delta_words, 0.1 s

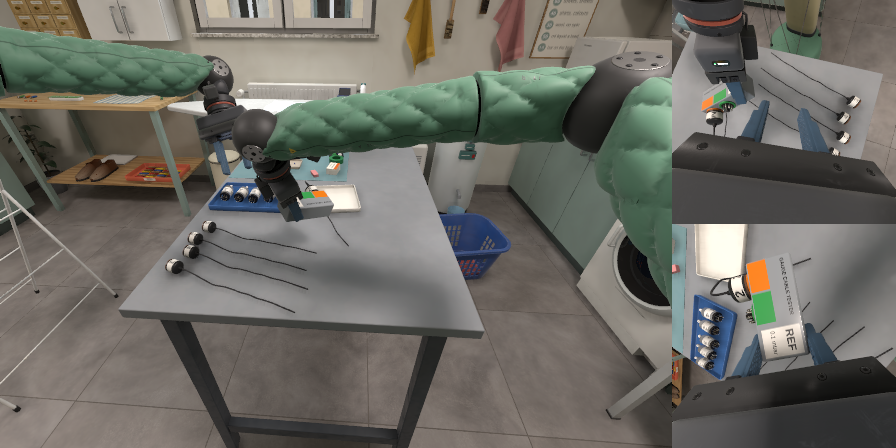R -100 357 585, 15 91 39, 49 27 -82, 55. L -223 277 627, 26 78 -56, -96 27 -7, 41. Camera 503, 0 57 82, 100 0 0

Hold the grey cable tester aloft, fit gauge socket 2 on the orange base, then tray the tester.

R right 15 down 4 away 37 tipaway 1 ccw 8 tipright 3 close 10 L left 30 up 5 away 7 tipaway 0
